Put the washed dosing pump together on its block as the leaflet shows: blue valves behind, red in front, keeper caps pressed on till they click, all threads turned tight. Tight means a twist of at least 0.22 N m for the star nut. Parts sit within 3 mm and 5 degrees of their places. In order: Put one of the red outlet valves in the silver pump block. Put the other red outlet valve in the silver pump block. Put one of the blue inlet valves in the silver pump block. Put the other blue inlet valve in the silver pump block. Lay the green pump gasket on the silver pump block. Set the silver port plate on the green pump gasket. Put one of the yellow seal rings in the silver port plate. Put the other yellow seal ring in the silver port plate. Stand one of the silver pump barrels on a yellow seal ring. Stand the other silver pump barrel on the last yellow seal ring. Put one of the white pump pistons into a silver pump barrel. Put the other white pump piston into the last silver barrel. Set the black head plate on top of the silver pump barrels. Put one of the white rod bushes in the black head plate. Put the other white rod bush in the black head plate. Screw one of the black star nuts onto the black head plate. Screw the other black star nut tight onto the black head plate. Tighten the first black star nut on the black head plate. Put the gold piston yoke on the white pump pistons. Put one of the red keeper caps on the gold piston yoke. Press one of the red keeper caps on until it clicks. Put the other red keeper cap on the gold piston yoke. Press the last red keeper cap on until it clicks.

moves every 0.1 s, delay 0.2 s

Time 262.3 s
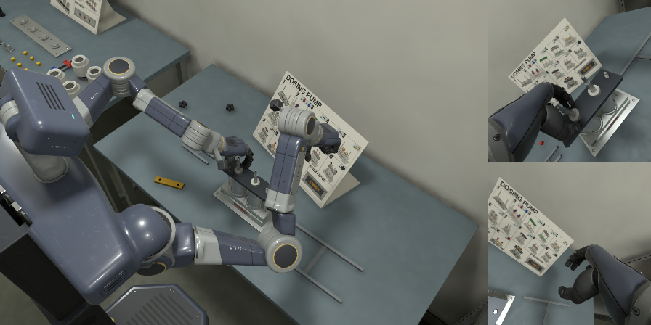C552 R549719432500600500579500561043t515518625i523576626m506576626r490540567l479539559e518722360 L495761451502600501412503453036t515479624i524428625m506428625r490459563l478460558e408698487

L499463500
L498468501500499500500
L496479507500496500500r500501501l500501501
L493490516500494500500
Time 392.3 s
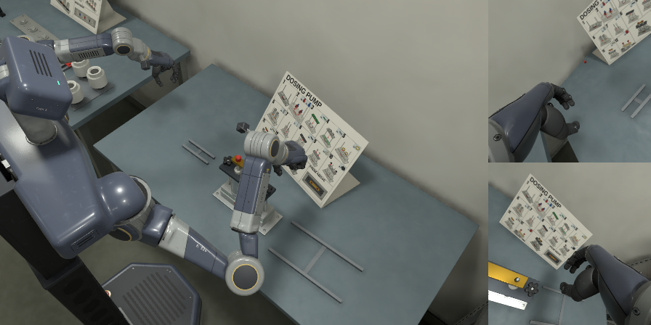C552 R532735428500600500577500564027t515526624i524568626m506568625r490540566l479540559e500730348 L435750543500600500413500450032t515477624i523430625m506429625r490460566l479461559e335701521

B543490448
B536492456
B527494467
B517497480
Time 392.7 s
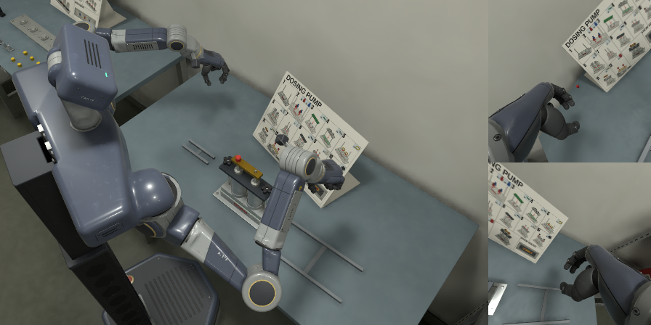C552 R554735412500600501586500550027t515526624i524568626m506568625r490540566l479540559e508730339 L478751541500600500406500466032t515477624i523430625m506429625r490460566l479461559e374701537

hold
hold
hold
hold
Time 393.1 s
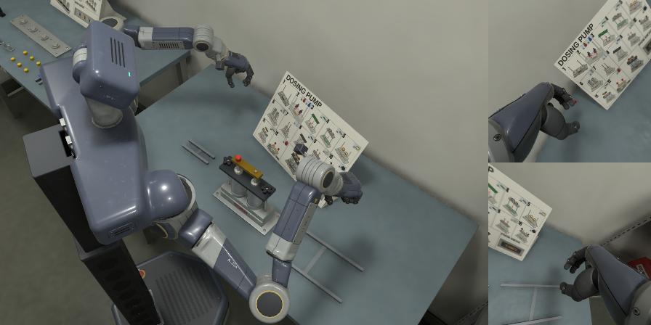C552 R563736404500600501590500544027t515526624i524568626m506568625r490540566l479540559e511730334 L496751538499600500404500472032t515477624i523430625m506429625r490460566l479461559e391701542

hold
hold
hold
hold
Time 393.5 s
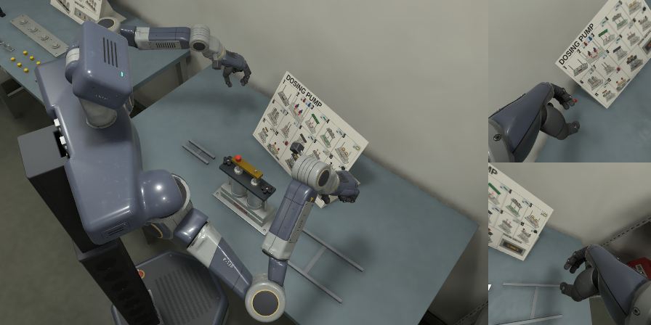C552 R561735405500600501589500545027t515526624i524568626m506568625r490540566l479540559e511730335 L494750539500600500404500472032t515477624i523430625m506429625r490460566l479461559e390701542

hold
hold
L504506503501501500500
L510514507
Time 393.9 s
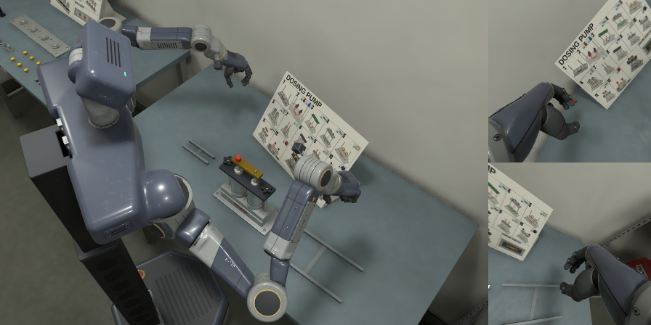C552 R561735405500600501589500545027t515526624i524568626m506568625r490540566l479540559e511730335 L494750538500600500404500472032t515477624i523430625m506429625r490460566l479461559e390701542

L517524512502502499500
L523531517504503499500
L526536520505503499500e527518502
L528538522505504499500e528519500
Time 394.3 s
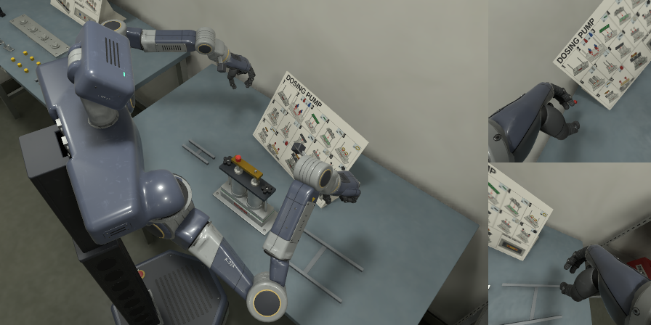C552 R562735405500600501589500545027t515526624i524568626m506568625r490540566l479540559e511730335 L498756542500600502403501474032t515477624i523430625m506429625r490460566l479461559e394705542

L529540522505504499500e529522498
L529541522505504498500e531523496
L529540522505503498500e533522494
L528539522505503499500e536520492
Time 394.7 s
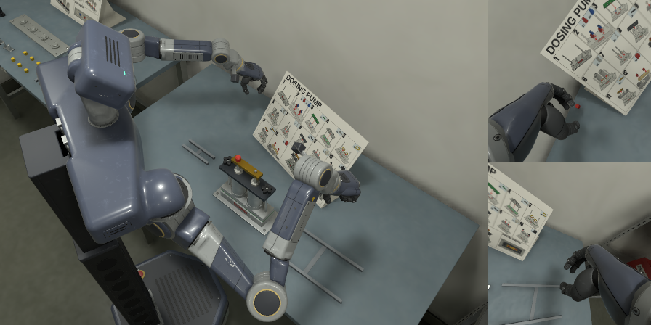C552 R561735405500600501589500545027t515526624i524568626m506568625r490540566l479540559e511730335 L511773551501600508402503479032t515477624i523430625m506429625r490460566l479461559e406713542

L527537520505503499500
L524533518505503498500
L517524514504503498500
L511515509
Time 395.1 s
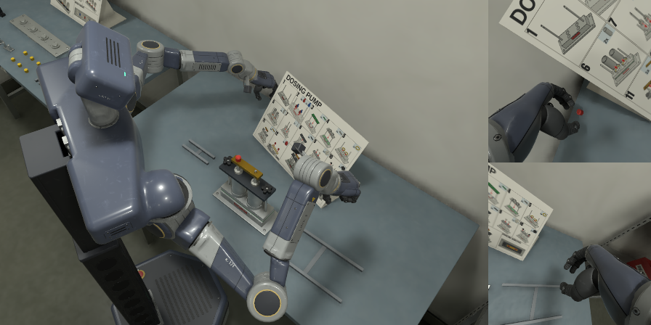C552 R562735405500600501589500545027t515526624i524568626m506568625r490540566l479540559e511730335 L524790561503599514401505485032t515477624i523430625m506429625r490460566l479461559e421722539

L505506504
L501501500501500499500
hold
hold
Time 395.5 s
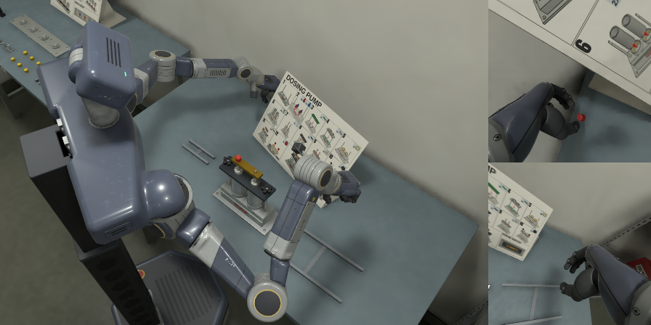C552 R562735405500600501589500545027t515526624i524568626m506568625r490540566l479540559e511730335 L529798565504598517401506488032t515477624i523430625m506429625r490460566l479461559e429728535

hold
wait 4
L499498499
hold
hold
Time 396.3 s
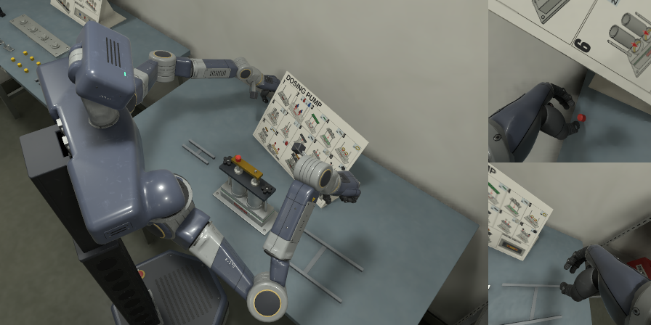C552 R561735405500600501589500545027t515526624i524568626m506568625r490540566l479540559e511730335 L530798565505598518401507488032t515477624i523430625m506429625r490460566l479461559e429728535

hold
L499504500
L499510502
L499516502500500501500
L500519503
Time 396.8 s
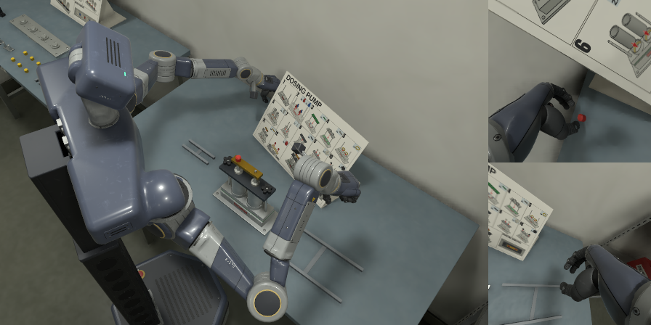C552 R561735405500600501589500545027t515526624i524568626m506568625r490540566l479540559e511730335 L530798566505598518401507488032t515477624i523430625m506429625r490460566l479461559e429728535

L500516502
L499511501
L499505501
hold
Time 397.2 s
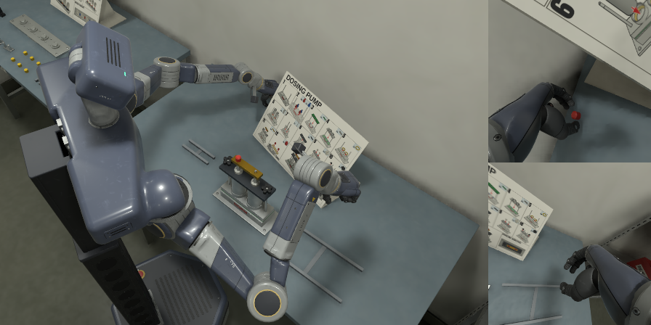C552 R561735405500600501589500545027t515526624i524568626m506568625r490540566l479540559e511730335 L530806567504598518401506488032t515477624i523430625m506429625r490460566l479461559e432732532

hold
L498499499
hold
Lt500495500i500503500m500504500
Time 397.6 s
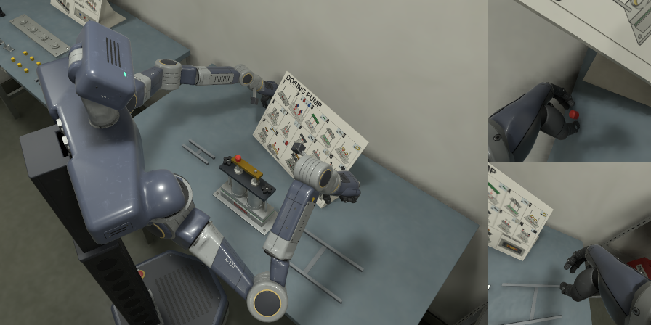C552 R561735405500600501589500545027t515526624i524568626m506568625r490540566l479540559e511730335 L530808567504598518401506488032t515477624i523430625m506429625r490460566l479461559e433733531

Lt500494500
Lt500494500i500504500m500504500
Lt500495500i500504500m500504500
Lt500496500i500504500m500504500
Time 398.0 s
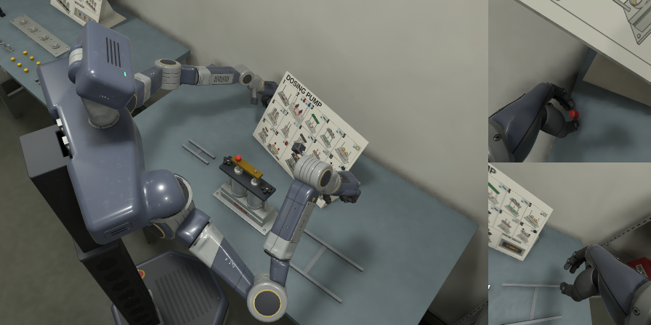C552 R561735405500600501589500545027t515526624i524568626m506568625r490540566l479540559e511730335 L530808567504598518401506488025t515472625i523432625m506433625r490460566l479461559e433733531

Lt500495500i500504500m500504500
Lt500495500i500504500m500504500
Lt500495500i500504500m500504500
Lt500499499i500499500m500500501
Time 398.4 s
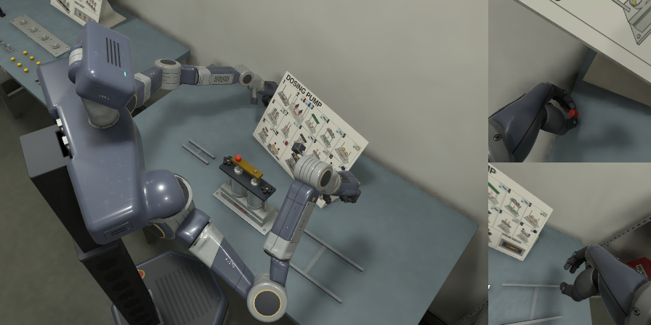C552 R561735405500600501589500545027t515526624i524568626m506568625r490540566l479540559e511730335 L530808567504598518401506488014t515467625i523437625m506437625r490460566l479461559e433733531

Lt501494498i500501499m500502499
Lt501488496i499504498m500505497r500500497l500499498
Lt501486495i499507498m500507496l501500497
Lr500500497l501500497
Lr500500497l501500498
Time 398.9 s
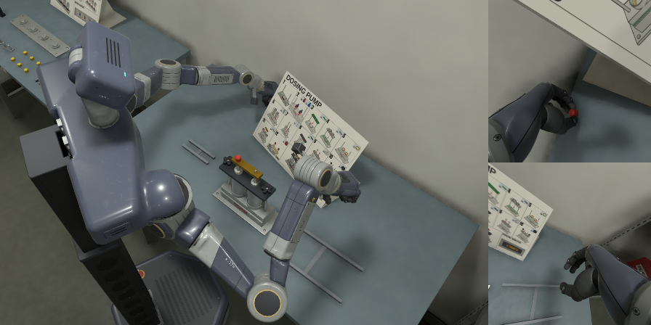C552 R561735405500600501589500545027t515526624i524568626m506568625r490540566l479540559e511730335 L530808567504598518401506488011t515465624i524438625m506439625r490460565l479461559e433733531

Lm499506498l500500498
Lr500500497l500500498
hold
L499497499t501488496r499500497l500499498
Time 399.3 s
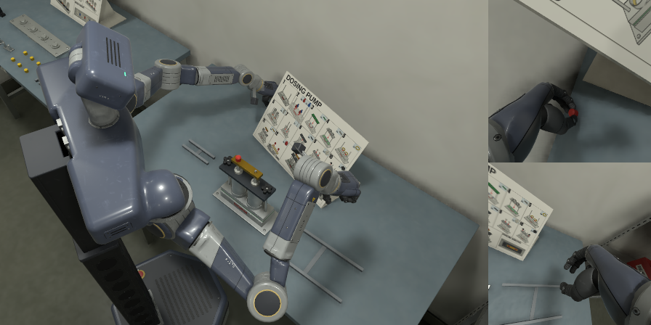C552 R561735405500600501589500545027t515526624i524568626m506568625r490540566l479540559e511730335 L530808567504598518401506488010t515464624i524438625m506439625r491460561l479461555e433733531

L499490499
L499480499e497488507
L499467499r500499499l500499498e494480511
L498455500499501500500e491476512
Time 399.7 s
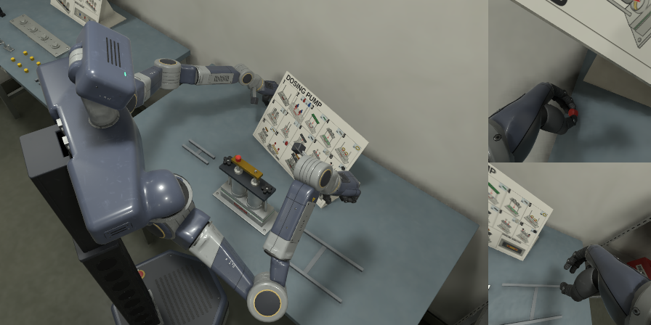C552 R562735405500600501589500545027t515526624i524568626m506568625r490540566l479540559e511730335 L530806567504598518401506488010t515464624i524438625m506439625r490460558l479460553e432733531

L498447500499502500500e492473512
L499444499r500499499l500499499
L498443499499501500500
L497444497499502500500
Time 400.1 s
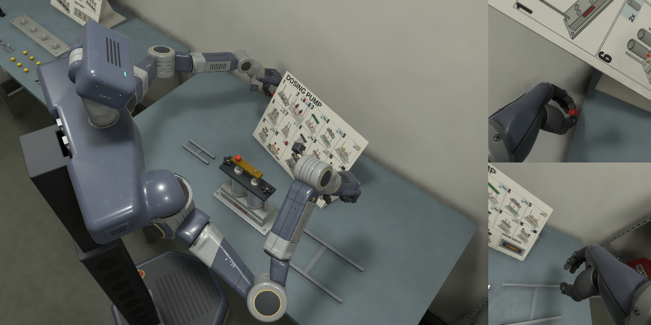C552 R561735405500600501589500545027t515526624i524568626m506568625r490540566l479540559e511730335 L530789567504598518401506489010t515464624i524438625m506439625r490459557l478459551e428722537

L493446491t500489496i499507498r500498499e490472507
L487451483499502500500e483472507
L479462473e475477506
L472472463499502500500e471482506
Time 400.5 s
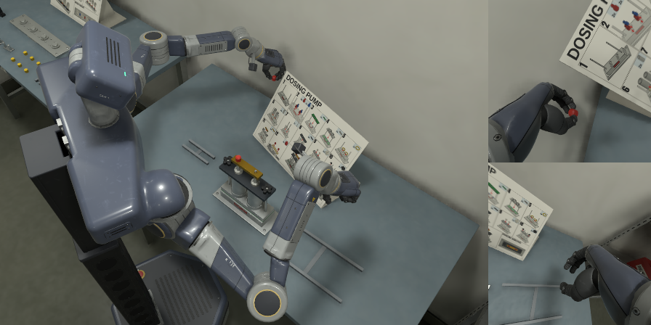C552 R562735405500600501589500545027t515526624i524568626m506568625r490540566l479540559e511730335 L529765566505598517401507491010t515464624i524438625m506439625r490458556l478458550e423711541

L468482458e468485504
L467490456499501501500e470490502
L467490455499502500500e471490500
L467493454e472491499
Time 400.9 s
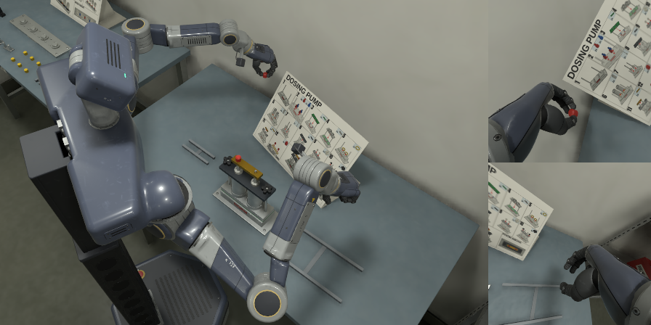C552 R561736405500600501589500545027t515526624i524568626m506568625r490540566l479540559e511730335 L518752551506599516400507493010t514464624i524439625m506439625r490457556l478458550e410702543

L466493454499501501500e475491498
L467492454499502501500e479491497
L469491453e483491497
L472490452499502500500e489489497
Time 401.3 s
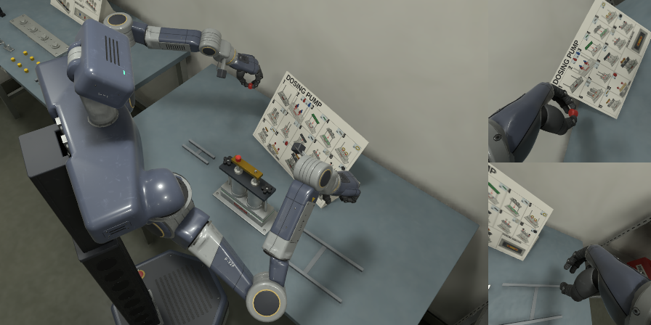C552 R561735405500600501589500545027t515526624i524568626m506568625r490540566l479540559e511730335 L503748532506599516400507495010t514464624i524439625m506439625r490457556l478458550e398697543

L478491450
L486491447498501500500
L497491445498502500500e535489502
L506491445499502501500e552488502
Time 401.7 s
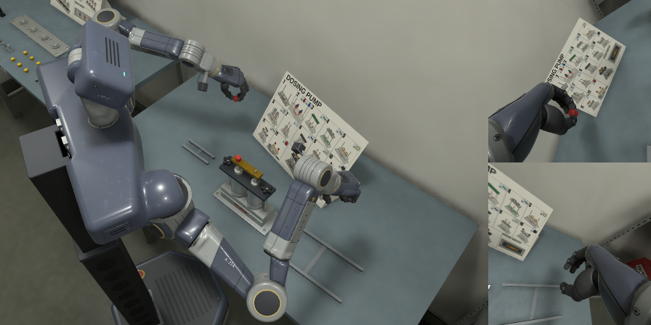C552 R561735405500600501589500545027t515526624i524568626m506568625r490540566l479540559e511730335 L491744512506599515400507498010t514464624i524439625m506439625r490457556l478458550e392693542

L512491446e564500501
L514491446499502500500e568502493
L515491446499502500500t502488496e569494485
L515491446e568486477
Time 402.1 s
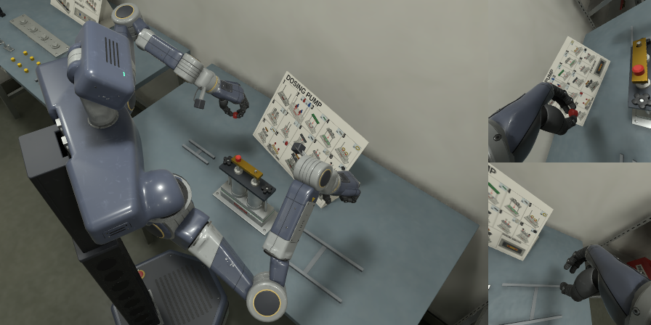C552 R561735405500600501589500545027t515526624i524568626m506568625r490540566l479540559e511730335 L493740488506599513400506500010t514464624i524439625m506439625r490457556l478458550e413690542

L514491446500502500500e563486471
L514491447499502500500e556488466
L515492447e552491462
L514495449499501499500e546494460
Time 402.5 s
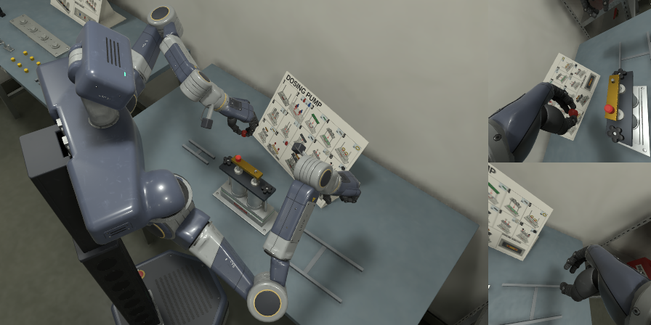C552 R562735405500600501589500545027t515526624i524568626m506568625r490540566l479540559e511730335 L500737465507599513400506502010t515464624i524439625m506439625r490457556l478458550e441685533

L511502459500502499500e535499466
L507509471e524503475
L502513484499501500500
L499514495
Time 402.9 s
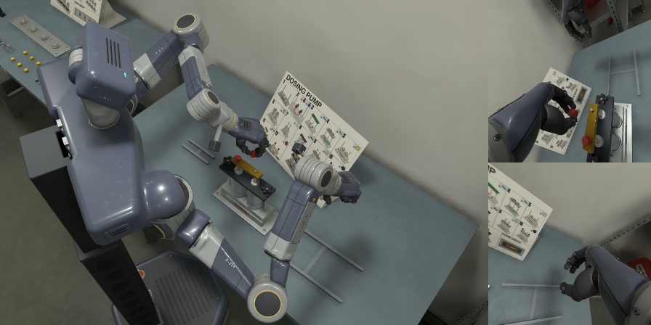C552 R562735404500600501589500545027t515526624i524568626m506568625r490540566l479540559e511730335 L506735443507599512400507504010t515464624i524439625m506439625r490457556l478458550e461682516

L499509501
hold
hold
hold
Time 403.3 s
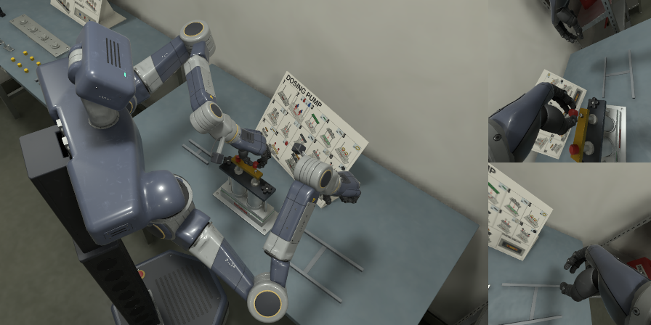C552 R562735405500600501589500545027t515526624i524568626m506568625r490540566l479540559e511730335 L507741439507599511400506505010t515464624i524439625m506439625r490457556l478458550e465685513

L498499500
hold
hold
hold
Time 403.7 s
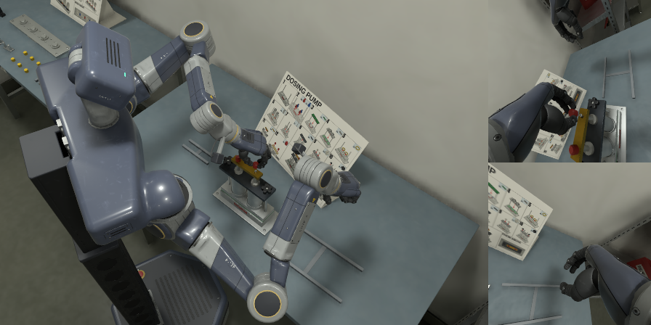C552 R562735404500600501589500545027t515526624i524568626m506568625r490540566l479540559e511730335 L507741439507599511400506505010t515464624i524439625m506439625r490457556l478458550e465685513

hold
hold
L498500501
hold
Lt501489497i498507498
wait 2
L499501500501500498500
L499503500502500497500
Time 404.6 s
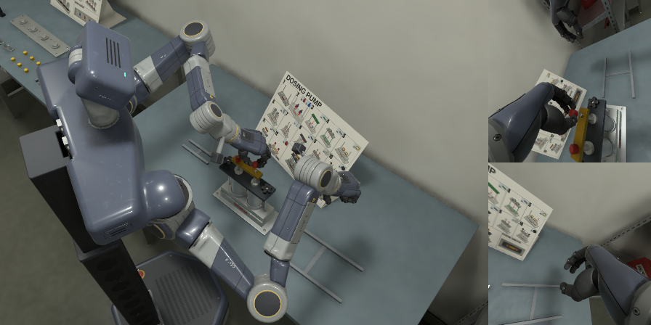C552 R562735404500600501589500545027t515526624i524568626m506568625r490540566l479540559e511730335 L507741439507599511400506505010t515465624i523439625m506440625r490457556l478458550e465685513

L499507499
L499511500
L498511501
L498509501
